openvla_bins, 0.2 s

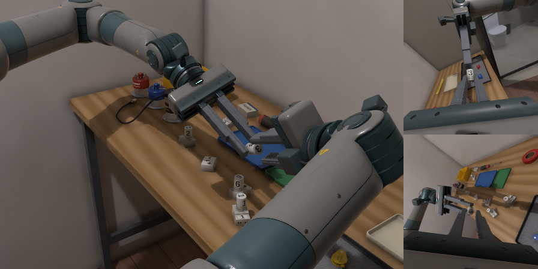R 107 24 725, -32 3 95, 50 85 14, 29. L 85 20 774, 60 71 -36, -80 53 -29, 20. Camera 1392, 1 -87 -49

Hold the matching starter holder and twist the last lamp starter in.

125 129 136 128 128 128 59 128 128 128 128 128 128 0
